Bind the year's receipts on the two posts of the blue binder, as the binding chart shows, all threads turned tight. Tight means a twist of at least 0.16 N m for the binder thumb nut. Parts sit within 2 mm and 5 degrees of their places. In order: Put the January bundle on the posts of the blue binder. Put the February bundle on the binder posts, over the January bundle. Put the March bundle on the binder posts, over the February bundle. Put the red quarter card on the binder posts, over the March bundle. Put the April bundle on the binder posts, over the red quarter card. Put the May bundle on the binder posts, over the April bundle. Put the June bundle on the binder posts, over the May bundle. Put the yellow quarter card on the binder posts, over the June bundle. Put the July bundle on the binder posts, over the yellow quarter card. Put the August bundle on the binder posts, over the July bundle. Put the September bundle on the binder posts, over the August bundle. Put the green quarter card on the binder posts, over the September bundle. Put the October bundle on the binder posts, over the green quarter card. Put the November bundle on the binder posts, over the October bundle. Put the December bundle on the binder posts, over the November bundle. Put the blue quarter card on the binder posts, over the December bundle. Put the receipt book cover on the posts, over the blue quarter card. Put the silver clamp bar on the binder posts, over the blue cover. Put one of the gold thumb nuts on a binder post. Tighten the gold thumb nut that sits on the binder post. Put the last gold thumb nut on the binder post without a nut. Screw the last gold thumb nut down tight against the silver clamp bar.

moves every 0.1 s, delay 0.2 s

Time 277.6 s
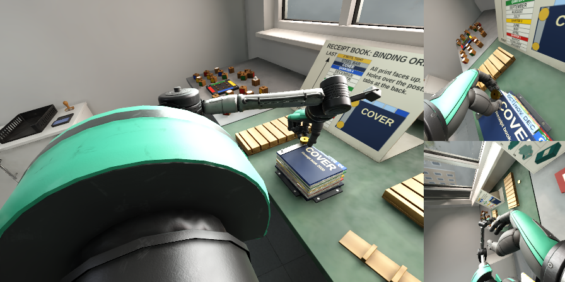C537 R591528222446474580556560557019t515530624i524564625m506564625r490540566l478539559e547535107 L556602369500600500512500401027t515473624i524434626m506429625r490460566l479461559e473551349 E573534

Lt501493498i499507499m500505499r500500499l500500499
Lt502478492i498514496m500512496r500500497l501499498
Lt504465483i497522492m499519492l501500497
Lt504465481i497523491m499519491r500500497l501499497
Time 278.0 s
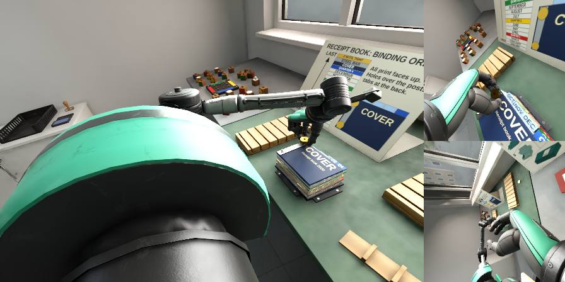C537 R592528222446474580556560557019t515530624i524564625m506564625r490540566l478539559e547535107 L556602369500600500511500401020t516467623i524434625m506430625r490460565l478461559e473552349 E573534

L498500500500510500500t504467482i497523491m499520491r500500497
L496500502500531500500t503468484i496521492m500519492r500500497l500500498
L494499504499548500500t503471486i496515495m500519493r500500497l500500498
L494500504499554500500t501474488i496511496m500515495l500500498e462438492
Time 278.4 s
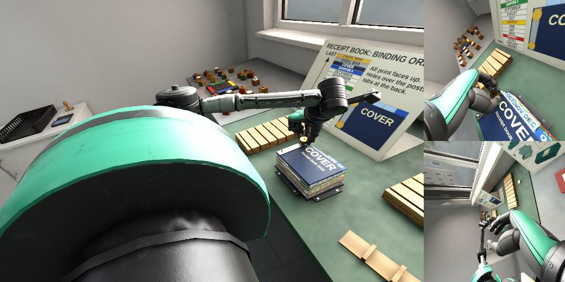C537 R591528222446474580556560557019t515530624i524564625m506564625r490540566l478539559e546535107 L556602369500600500500500400011t517463622i525441624m505433624r490460561l479460556e472550349 E573534

L495500503500552500500t500479491i497509497m500512496r500499497l500499498e472448489
L495500504500545500500t497485494i498507497m501508497l500499498
L495500505499541500500t496489496i498506498m502506498l500499498
L496500505500537499500t495492497i498505498m502505498r500499499
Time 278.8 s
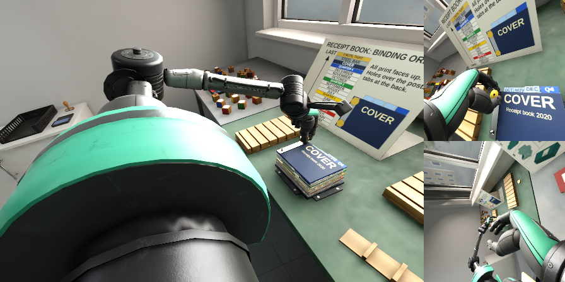C537 R591528222446474580556560557019t515530624i524564625m506564625r490540566l478539559e546535107 L555601369499600500431499428013t519464622i524439625m504434625r490459558l479460553e458528347 E573534

L497500505501533499500t494493498i498505499l500499499
L497500506501530500500r499499499
L498501506500530500500t496486495i498508498m500508497r499499499
L498501506500534500500
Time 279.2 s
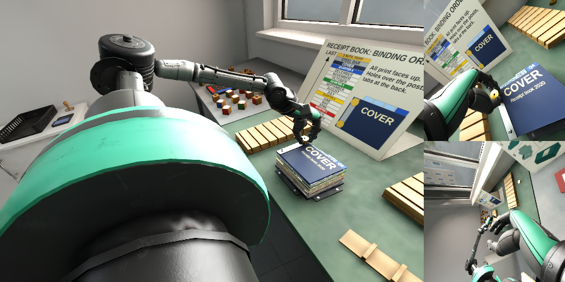C537 R591528222446474580556560557019t515530624i524564625m506564625r490540566l478539559e546535107 L554601369499600500404499472015t518465623i525438625m506433625r490458557l478459551e456521345 E573534

L499501506500538500500t496485495i498509497m500510497
L500501506500541500500t496486495
L501501505500547500500
L502501505500552500500t496488496i497507498m501509497r500499500
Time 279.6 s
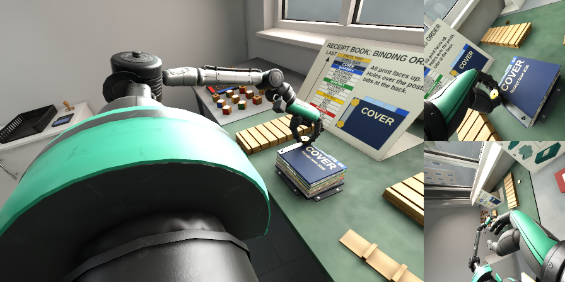C537 R591528222446474580556560557019t515530624i524564625m506564625r490540566l478539559e547535107 L554601370499600500403499523014t517464623i525439625m506432625r490458556l478458551e457529347 E573534

L503501504500554500500t496489496
L503501503500549500500t497493498i498504499m500506499
L503500501499530500500t500498500i500501500m500502500r500501500
L502500500500512500500t501500500i501499500m499500500
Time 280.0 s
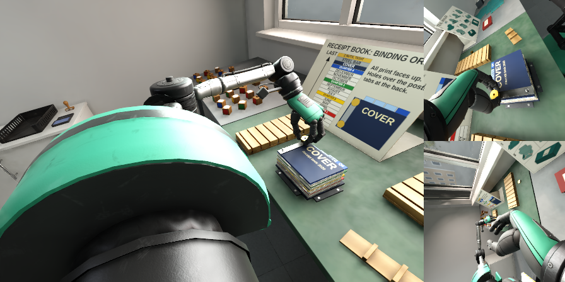C537 R591528222446474580556560557019t515530624i524564625m506564625r490540566l478539559e547535107 L554601370500600501436500577014t516465623i524439625m506432625r490457556l478458551e471545350 E573534

Lt500500499i501498500m500498500
Lt500501500i500497500m500498500
Lt500502500i500497500m500497500
Lt499503500i500496500m500496500
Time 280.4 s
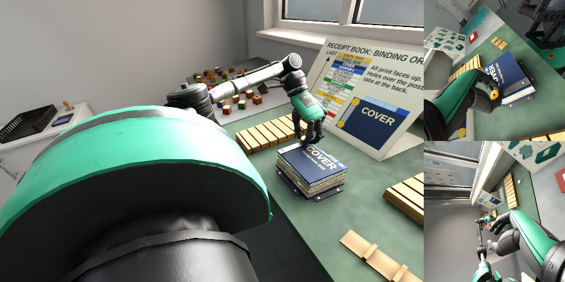C537 R591528222446474580556560557019t515530624i524564625m506564625r490540566l478539559e547535107 L554601371500600501460500592018t517467623i525438625m505431625r490458556l478458551e479550350 E573534

L501500500t499503500i500496500m500499500
Li500498500m500501500
L500500500500493500500m500503500
L500501501500472500500
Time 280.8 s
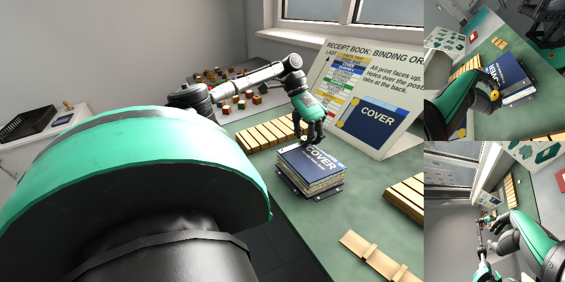C537 R591528222446474580556560557019t515530624i524564625m506564625r490540566l478539559e547535107 L554601371500600500460500591024t517470624i525434625m505428625r490458556l478458551e479550350 E573534

L499500501500453500500t500499500
L497499500500445499500t500501500i500499500r500500501l500501501
L497498499500446499500t499503500i499498500r500502502l500500502
L498498500500452499500t499503500l500500502
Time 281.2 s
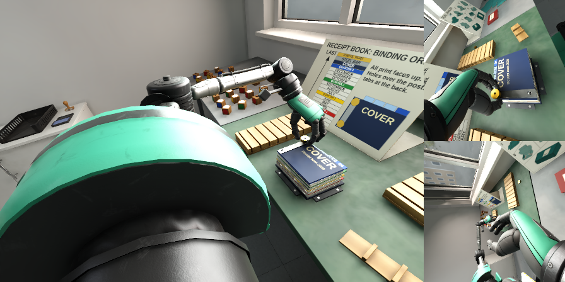C537 R591528222446474580556560557019t515530624i524564625m506564625r490540566l478539559e547535107 L555602371499600501423499563024t517470624i525433625m505431625r490458556l478458551e469544350 E573534

L499499501500458499500i499499500r500500502l500500501
L499500501500463499500r500500501l500500501
L499499500501467499500r500499501
L499498499501470499500r500500501l501501501e503475495
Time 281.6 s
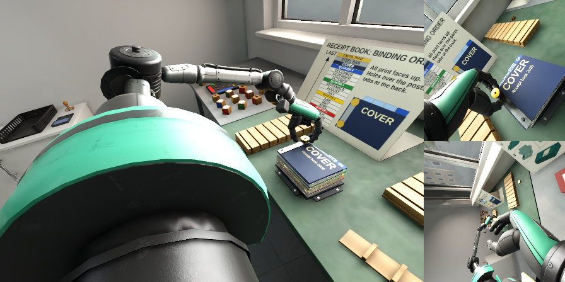C537 R591528222446474580556560557019t515530624i524564625m506564625r490540566l478539559e546535107 L554602370499600500400499501028t516473624i525430625m505431625r490459559l478459553e457526347 E573534

L500499498500472499500i500502499
L501500498499471500500i500503499e499503501
L501501498499465500500e496524505
L502499499500459500500
